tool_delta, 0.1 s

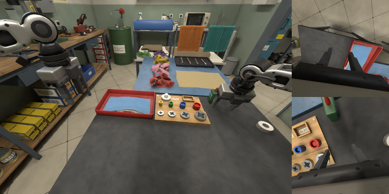R 360 360 375, 5 97 22, 97 0 -23, 69. L -253 246 312, 1 100 0, 10 0 99, 50. Base. Head 0 39. Camera 439, 0 63 78, 100 0 0

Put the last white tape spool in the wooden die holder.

R493543502499500501500 B500500500 E501500
